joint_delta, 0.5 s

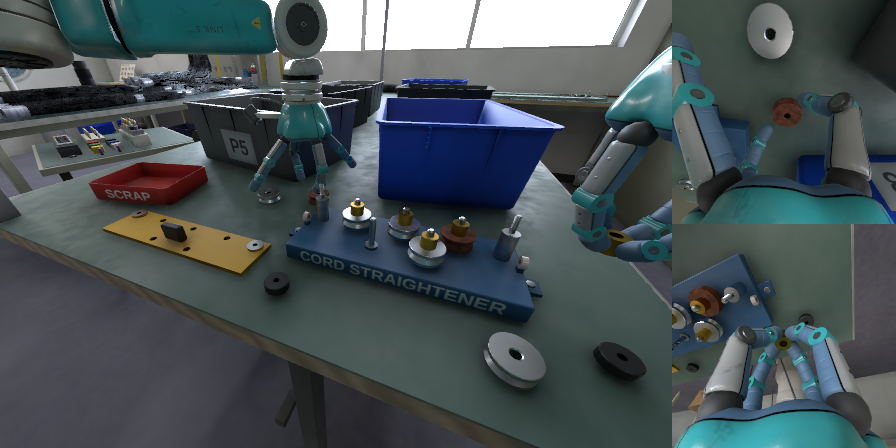R joints 87 45 -77 115 90 -84 -117, 386 -110 102, -1 1 -100, -91 -42 0, 10, tips 0 -12 122, 11 0 122, 0 12 122, -13 0 123. L joints 68 47 -61 85 -102 89 104, 528 231 41, 0 -1 -100, 57 82 -1, 45, tips 0 29 123, 96 0 109, 0 -29 123, -96 0 109. Torso joints 361. Base. Head 22 32. Camera 161 32 213, 78 31 -54, 37 -93 0

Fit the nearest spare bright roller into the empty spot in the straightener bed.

R500500500500500500500490t499521486i472499479m498472480r530499478 L454620522573530487369501t500499500i500500500m500500500r500500500 B500500500
